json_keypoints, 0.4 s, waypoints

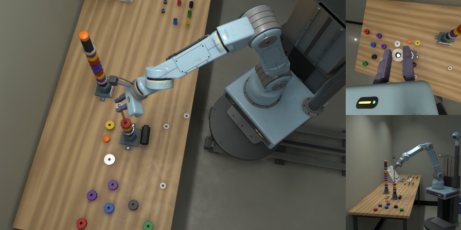R 624 -198 1086, 67 -32 -67, -43 -90 -1, 22. Base. Camera 760 268 2211, -21 -27 -94, -80 60 1
{"arm": {"points": [544.3, -160.4, 1167.1, 633.5, -179.3, 1086.3, 615.3, -217.2, 1086.0]}, "base": [0.0, 0.0, 0.000]}

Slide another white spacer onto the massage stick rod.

{"arm": {"points": [544.0, -160.7, 1052.6, 631.0, -184.7, 971.9, 616.7, -213.7, 971.7]}, "base": [-0.2, 0.2, 0.000]}
